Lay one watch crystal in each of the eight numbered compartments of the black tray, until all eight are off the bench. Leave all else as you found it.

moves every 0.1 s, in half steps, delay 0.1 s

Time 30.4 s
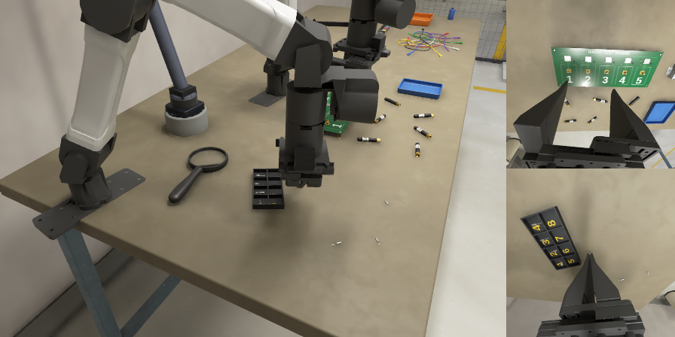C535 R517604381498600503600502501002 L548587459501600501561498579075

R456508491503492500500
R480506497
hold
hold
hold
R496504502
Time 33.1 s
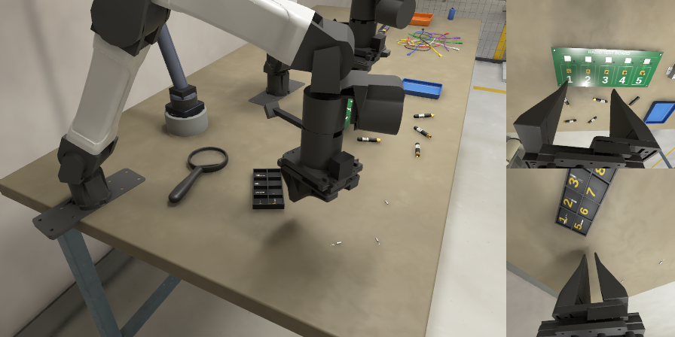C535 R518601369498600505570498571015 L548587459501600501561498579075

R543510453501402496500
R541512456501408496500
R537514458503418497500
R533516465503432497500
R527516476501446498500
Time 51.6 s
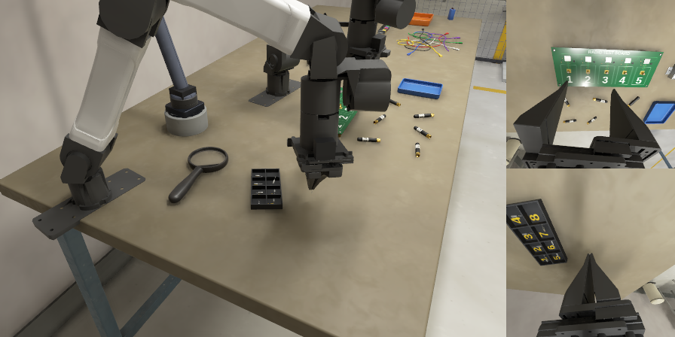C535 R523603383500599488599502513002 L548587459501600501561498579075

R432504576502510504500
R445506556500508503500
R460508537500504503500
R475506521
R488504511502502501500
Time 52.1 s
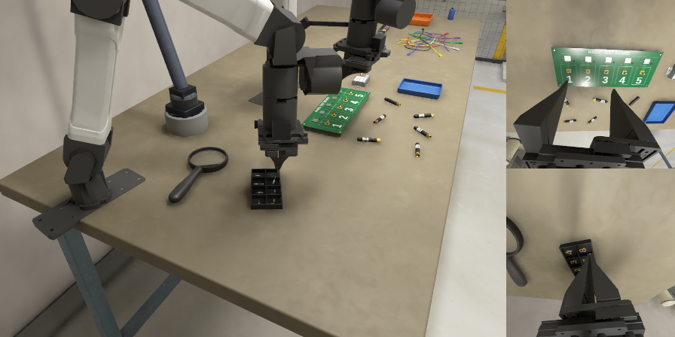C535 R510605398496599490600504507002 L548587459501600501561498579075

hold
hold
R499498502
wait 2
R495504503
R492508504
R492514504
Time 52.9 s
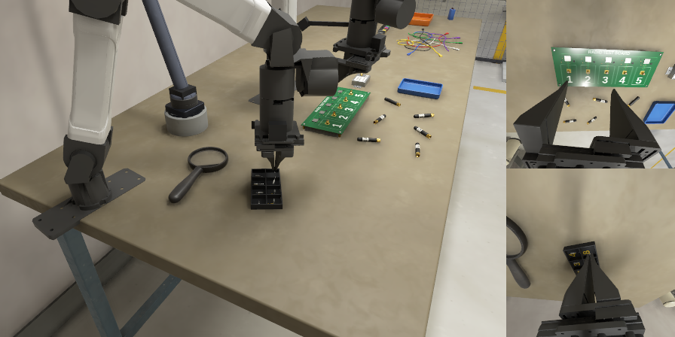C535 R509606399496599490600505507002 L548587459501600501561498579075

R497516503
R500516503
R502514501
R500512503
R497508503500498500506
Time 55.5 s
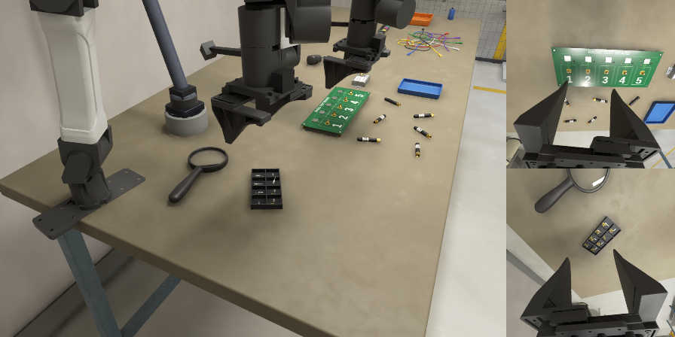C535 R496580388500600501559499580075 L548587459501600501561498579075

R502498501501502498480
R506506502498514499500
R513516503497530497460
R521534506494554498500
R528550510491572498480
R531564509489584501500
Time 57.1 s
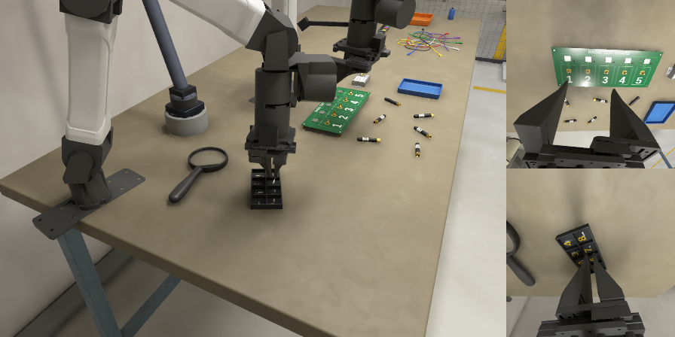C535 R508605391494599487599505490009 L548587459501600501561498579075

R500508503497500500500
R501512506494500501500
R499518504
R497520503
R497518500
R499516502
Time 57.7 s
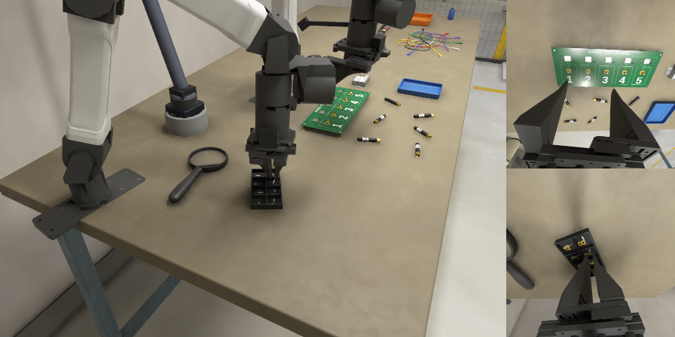C535 R508608392494599485599505490009 L548587459501600501561498579075

R499516502
R499514502499500502500
R497510500
R498508499
R498508499499500502497
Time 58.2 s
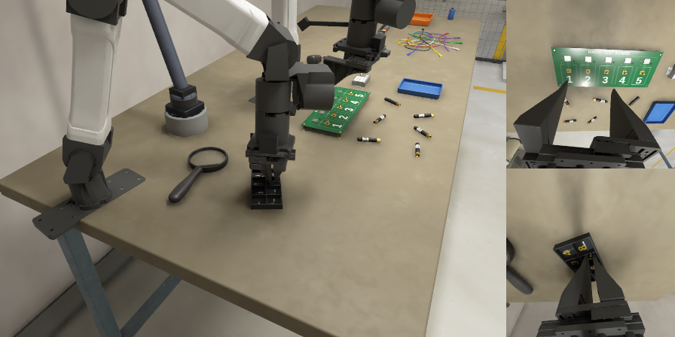C535 R508610393494599485599505490009 L548587459501600501561498579075

hold
hold
R500508500500500500497
hold
R499508502499500502504
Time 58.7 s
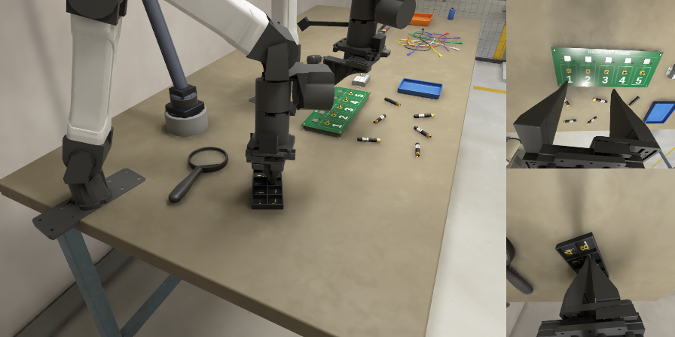C535 R508610392494599485599505490002 L548587459501600501561498579075

hold
hold
hold
hold
R500496497496498502500 L500500500500500500500
R499492494490496502500
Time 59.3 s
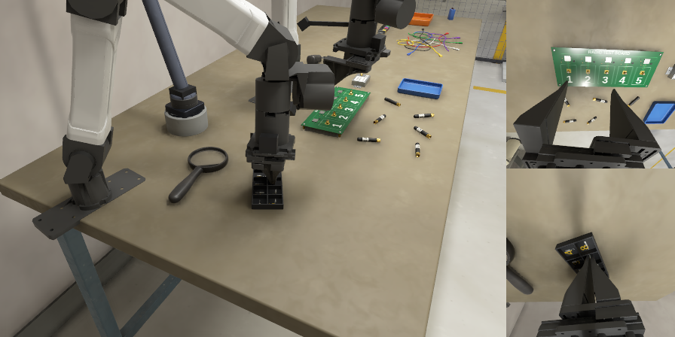C535 R508610393494599485599505490002 L548587459501600501561498579075

R501494493479492504500
R501500493471490505500
R501502493466490504500
R502504491466490504500
R502504491469490503500
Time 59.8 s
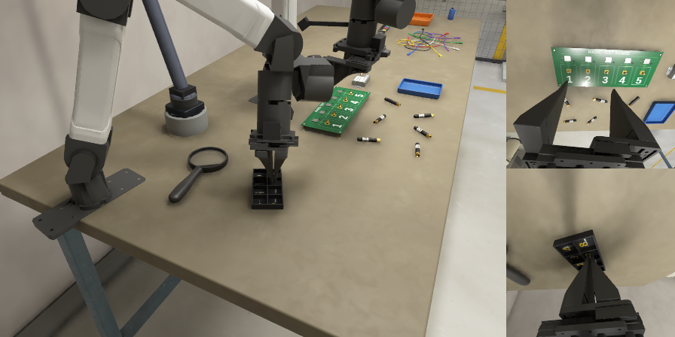C535 R508609391492593464600506496002 L548587459501600501561498579075

R502506494475492503500
R500504497485496503500
hold
hold
hold
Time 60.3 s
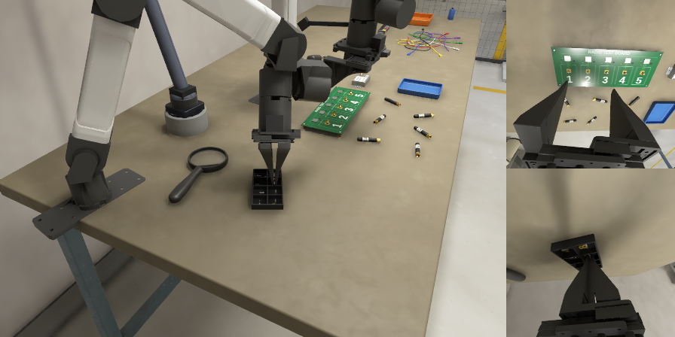C535 R508610390493587451600508499002 L548587459501600501561498579075

R500504500498500499506
hold
hold
hold
hold
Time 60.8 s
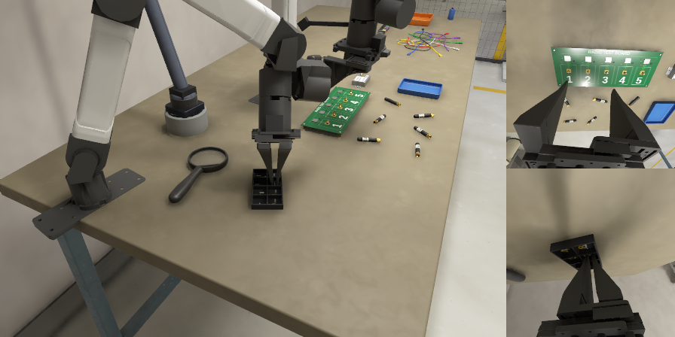C535 R508610390493587450600507499007 L548587459501600501561498579075

R500490500
R501474498502500501500
R498452496507490501500
R493436489515476497500
R482422478528458497500
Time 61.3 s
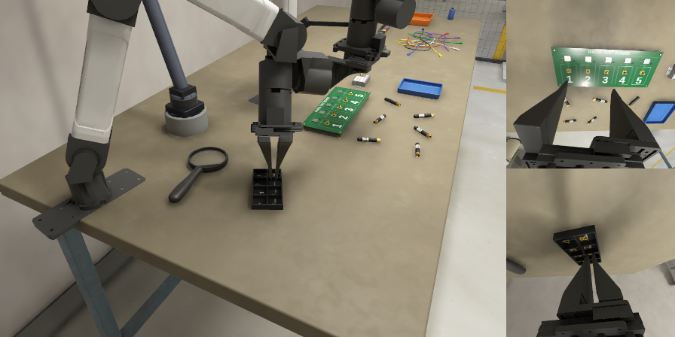C535 R507604389494588453600509504007 L548587459501600501561498579075

R471418469538444500540
R462420464543434507540
R456428465545430511540
R461438469540434514538
R469448475534444512500
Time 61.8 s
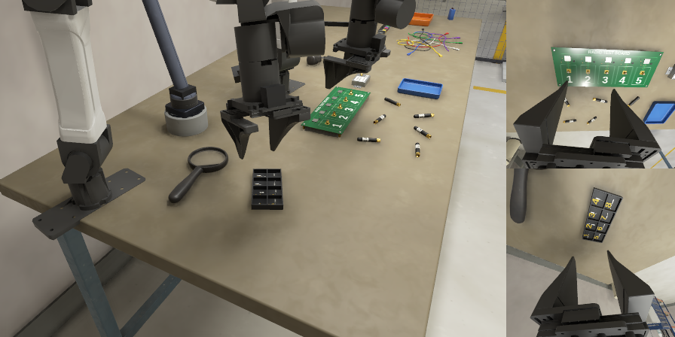C535 R500586382506599485585503553066 L548587459501600501561498579075

R479462481524460509500
R488478490515474507500
R495490496
hold
hold
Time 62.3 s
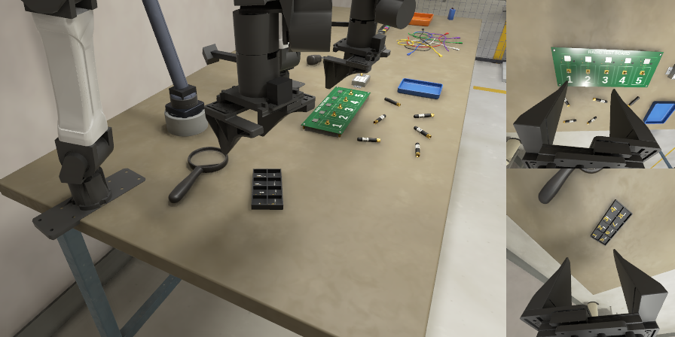C535 R496579378501600501568498573075 L548587459501600501561498579075

R501500498
hold
hold
hold
hold
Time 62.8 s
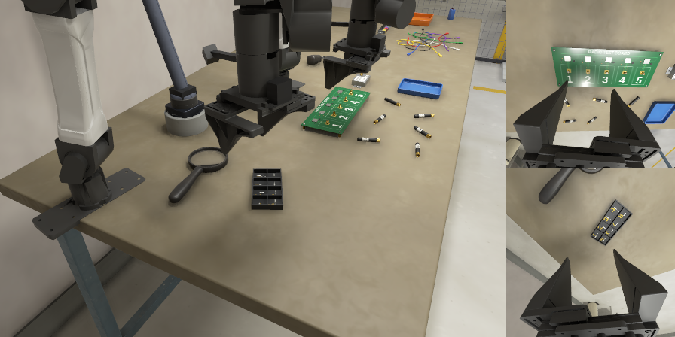C535 R496579378501600501568499573075 L548587459501600501561498579075

hold
hold
hold
hold
hold
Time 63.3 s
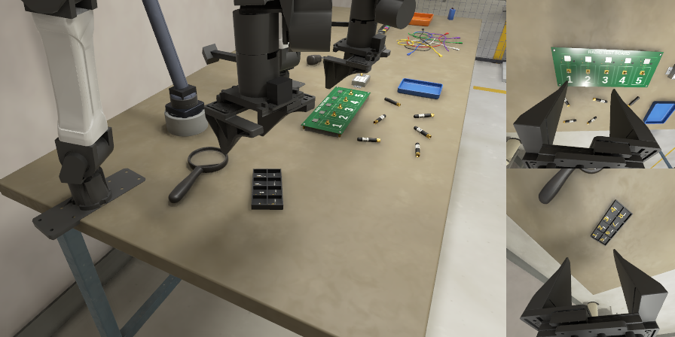C535 R496579378501600501568499573075 L548587459501600501561498579075

done
